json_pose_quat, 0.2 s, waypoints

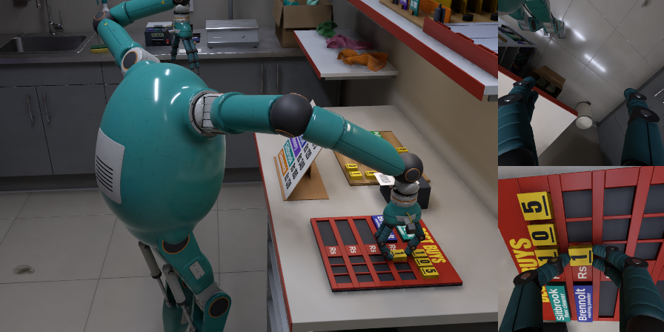R 237 -702 33, 4 -2 -100, -83 55 -4, 32, tips 0 -25 145, 12 24 146, -12 24 146. L 268 365 272, -1 0 -100, -3 100 0, 126, tips 0 75 145, 12 -74 147, -12 -74 147. Base. Camera -695 -1334 822, 53 71 -46, 80 -60 -1
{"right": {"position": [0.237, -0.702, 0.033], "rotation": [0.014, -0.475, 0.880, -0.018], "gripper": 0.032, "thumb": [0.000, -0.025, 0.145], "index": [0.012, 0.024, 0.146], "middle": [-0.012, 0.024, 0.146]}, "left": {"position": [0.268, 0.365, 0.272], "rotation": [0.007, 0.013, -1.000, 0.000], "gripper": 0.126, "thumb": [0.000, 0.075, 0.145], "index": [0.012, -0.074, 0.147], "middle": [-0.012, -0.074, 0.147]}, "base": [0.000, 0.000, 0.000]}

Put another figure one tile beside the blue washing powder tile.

{"right": {"rotation": [0.018, -0.473, 0.881, -0.019], "gripper": 0.037, "thumb": [0.000, -0.028, 0.146], "index": [0.012, 0.027, 0.146], "middle": [-0.012, 0.028, 0.146]}, "left": {"position": [0.269, 0.365, 0.272], "rotation": [0.006, 0.014, -1.000, -0.001]}}
